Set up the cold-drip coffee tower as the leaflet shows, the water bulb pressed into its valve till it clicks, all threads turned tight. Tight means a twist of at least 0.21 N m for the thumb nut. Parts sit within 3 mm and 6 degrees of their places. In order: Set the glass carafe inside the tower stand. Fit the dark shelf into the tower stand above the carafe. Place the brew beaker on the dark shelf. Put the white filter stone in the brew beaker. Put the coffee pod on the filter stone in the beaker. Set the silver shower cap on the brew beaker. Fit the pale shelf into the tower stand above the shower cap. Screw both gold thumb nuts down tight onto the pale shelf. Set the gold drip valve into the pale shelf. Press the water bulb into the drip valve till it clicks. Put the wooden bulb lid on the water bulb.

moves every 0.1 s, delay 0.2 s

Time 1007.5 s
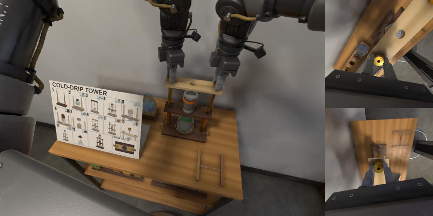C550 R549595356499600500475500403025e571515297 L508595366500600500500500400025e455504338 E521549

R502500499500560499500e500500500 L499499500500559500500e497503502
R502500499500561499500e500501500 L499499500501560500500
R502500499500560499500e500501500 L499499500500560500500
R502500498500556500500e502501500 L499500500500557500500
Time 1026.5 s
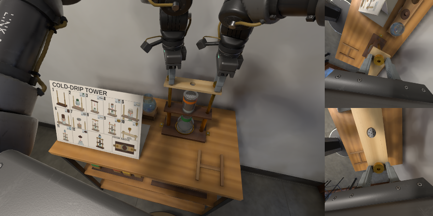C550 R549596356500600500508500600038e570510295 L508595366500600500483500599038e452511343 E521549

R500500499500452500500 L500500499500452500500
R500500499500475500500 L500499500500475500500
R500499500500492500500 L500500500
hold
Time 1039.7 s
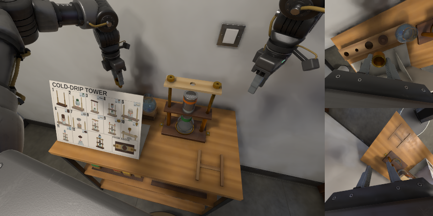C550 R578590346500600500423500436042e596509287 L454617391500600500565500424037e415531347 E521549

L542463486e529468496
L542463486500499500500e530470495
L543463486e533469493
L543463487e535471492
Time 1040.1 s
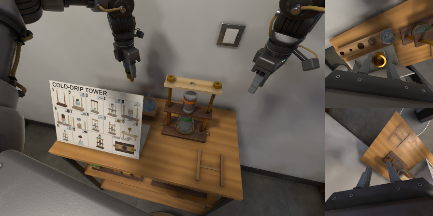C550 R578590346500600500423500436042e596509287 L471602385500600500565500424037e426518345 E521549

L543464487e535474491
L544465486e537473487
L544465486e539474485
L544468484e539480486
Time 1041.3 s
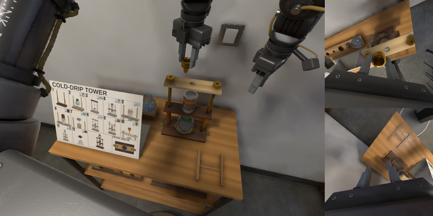C550 R578590346500600500423500436042e596509287 L523579364500600500566500425037e467500333 E521549

L506503496
L502501498
hold
hold
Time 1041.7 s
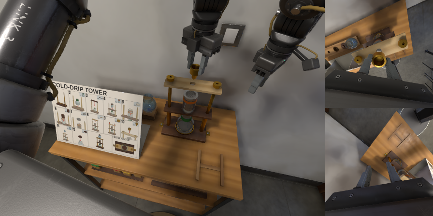C550 R578590346500600500423500436042e596509287 L529582360500600500566500425037e473502332 E521549

hold
L500505501
L500510501
L500513501
L500512500
L500512500
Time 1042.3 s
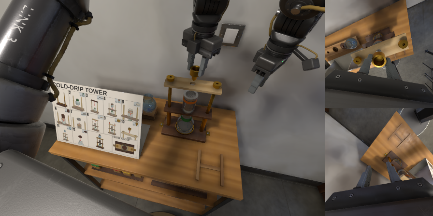C550 R578590346500600500423500436042e596509287 L529585361500600500566500425037e473504333 E521549

L500512499
L500512500
L499512500
L500513500500500499500
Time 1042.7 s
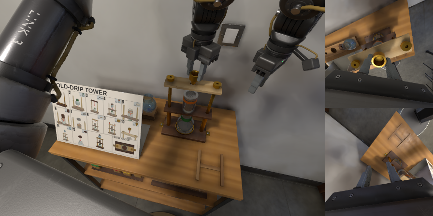C550 R578590346500600500423500436042e596509287 L529589361500600500566500425037e473506335 E521549

L500511500
L500506500
hold
hold
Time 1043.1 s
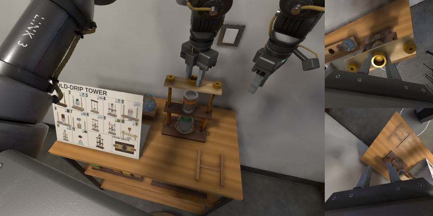C550 R578590346500600500423500436042e596509287 L529594361500600500566500425037e472509337 E521549

L500501500500500500538
hold
hold
hold
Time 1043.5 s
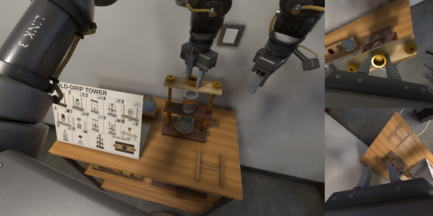C550 R578590346500600500423500436042e596509287 L529595361500600500566500425037e472510337 E521549

hold
L500499500
hold
hold
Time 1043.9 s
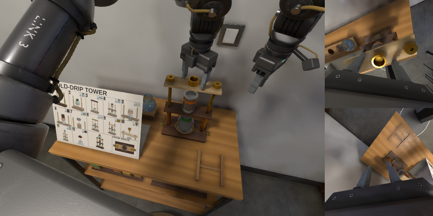C550 R578590346500600500423500436042e596509287 L529595361500600500566500425075e472510337 E521549

L500496500
L500489500
L497480501
L490474505500501500500
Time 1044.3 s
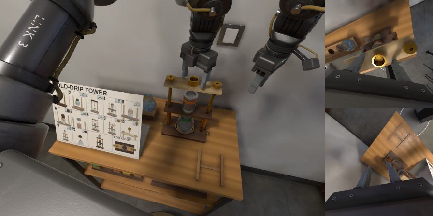C550 R578590346500600500423500436042e596509287 L529593361500600500566500425075e472509336 E521549

L478474511500502500500
L465480519500503500500
L455489525500504500500
L451497529500505500500
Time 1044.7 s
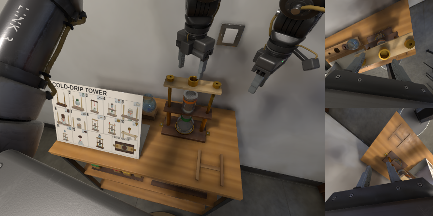C550 R578590346500600500423500436042e596509287 L523584364500600500565500424075e468504335 E521549

L450505529500505501500
L451510527500504501500e469502507
L454518524500503500500e470506508
L460529519500503500500e470518513
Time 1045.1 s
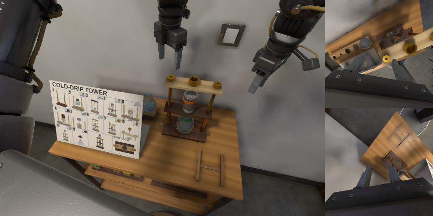C550 R578590346500600500423500436042e596509287 L504584375500600500560500420075e455502337 E521549

L467540514e474529517
L475549511500499500500
L483554508500497500500e484539518
L489555506500495500500e489541517
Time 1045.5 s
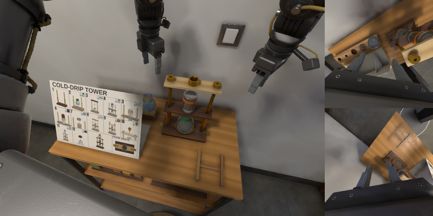C550 R578590346500600500423500436042e596509287 L489596383500600500557500418075e443509343 E521549

L491555505501495500500e493540514
L492554504501494500500
L494545503500495500500
L496531503500496500500e497526506
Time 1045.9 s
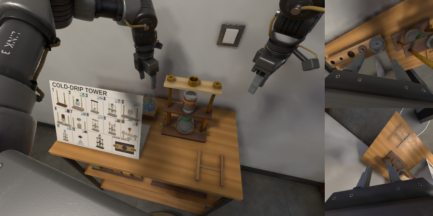C550 R578590346500600500423500436042e596508287 L484619385500600500562500422075e438524349 E521549

L497517502e497519504
L499508500501499500500
L500503500
hold
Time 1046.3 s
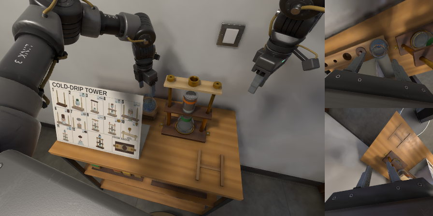C550 R578590346500600500423500436042e596509287 L482631386500600500566500425075e438536352 E521549

hold
hold
L500509500
L501518500
L501526500
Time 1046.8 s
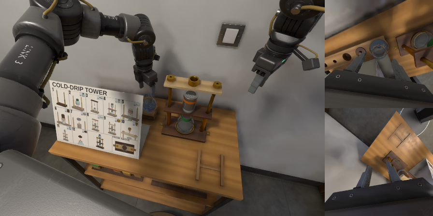C550 R578590346500600500423500436042e596509287 L482631387500600500566500425075e437536352 E521549

L501526500
L500522500
L500516500
L499509499
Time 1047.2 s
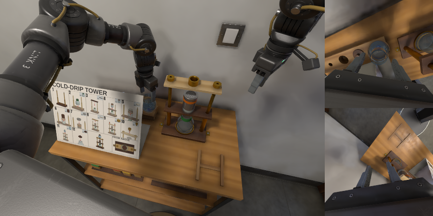C550 R578590346500600500423500436042e596509287 L483641387500600500566500425075e439544353 E521549

L500504500
L500501500
hold
hold
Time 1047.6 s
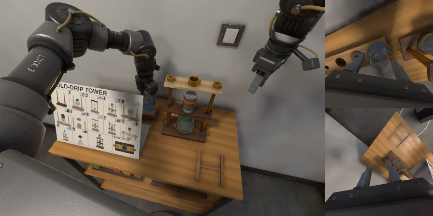C550 R578590346500600500423500436042e596509287 L483644387500600500566500425075e440545353 E521549

hold
L500500500500500500460
L500500500500500500460
L500500500500500500460
L500500500500500500460
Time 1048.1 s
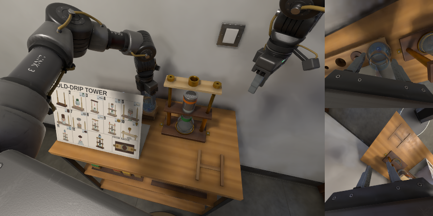C550 R578590346500600500423500436042e596509287 L482645387500600500566500425066e440545353 E521549

L500500500500500500490
L500500500500500500490
L500495499500500500490
L500488499
L501478500
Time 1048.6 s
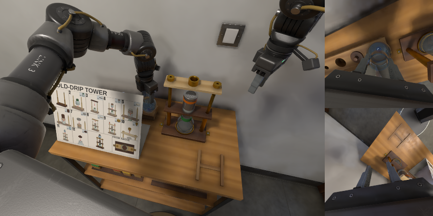C550 R578590346500600500423500436042e596509287 L482644387500600500566500425049e439545353 E521549

L501470499
L502460498500501500500
L503450497500503500500
L505443496499504500500
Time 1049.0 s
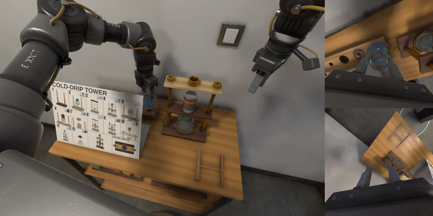C550 R578590346500600500423500436042e596509287 L483633386500600500566500425049e438538352 E521549

L505441496499504501500
L507441497
L508441499500502500500e508461487
L508441500e512457484
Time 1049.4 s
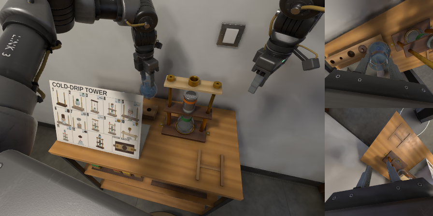C550 R578590346500600500423500436042e596509287 L485610385500600500562500421049e438524349 E521549

L508441500500501500500e515458482
L510442499e520461480
L513443499e525463478
L519446495500499500500e530467478
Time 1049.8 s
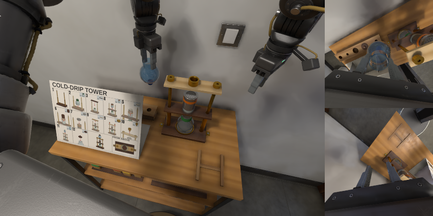C550 R578590346500600500423500436042e596509287 L488587385500600500561499421049e444508342 E521549

L527452489500498500500e533470476
L535460482500498500500e535476477
L541467477501498500500e536478477
L545476473500498500500e534484478
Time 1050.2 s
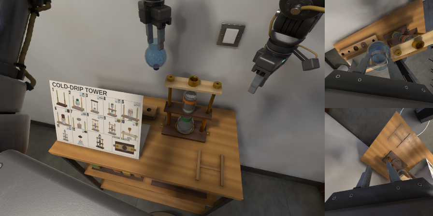C550 R578590346500600500423500436042e596509287 L498567381500600499562499422049e456495332 E521549

L546484470500497500500
L547492469
L545499469500498500500
L538504474e523499488
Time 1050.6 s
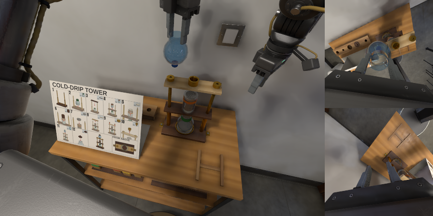C550 R578590346500600500423500436042e596509287 L514560371500600500565500424049e466491326 E521549

L526505481500499500500
L514504489
R499499500 L506501495
L501500499
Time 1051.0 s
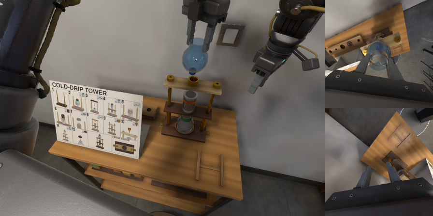C550 R578590346500600500423500436042e596509287 L528562361500600500566500425049e476491321 E521549

L500500500
hold
hold
hold
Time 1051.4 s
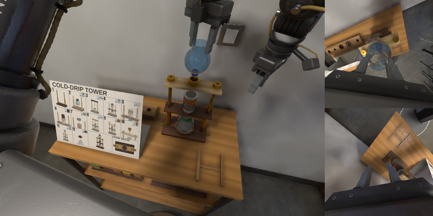C550 R578590346500600500423500436042e596509287 L529562361500600500566500425049e477491321 E521549

L500504500
L500508501
L501511501
L501510500
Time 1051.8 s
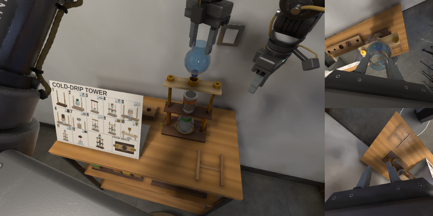C550 R578590346500600500423500436042e596509287 L529564361500600500566500425049e476492322 E521549

L500510500
L500510500
L500510499
L500508499
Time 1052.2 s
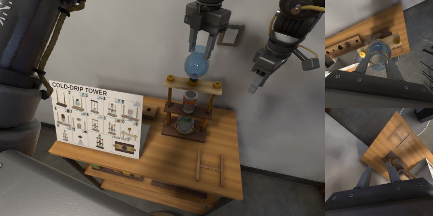C550 R578590346500600500423500436042e596509287 L529568361500600500566500425049e476493324 E521549

L500505500
hold
hold
hold
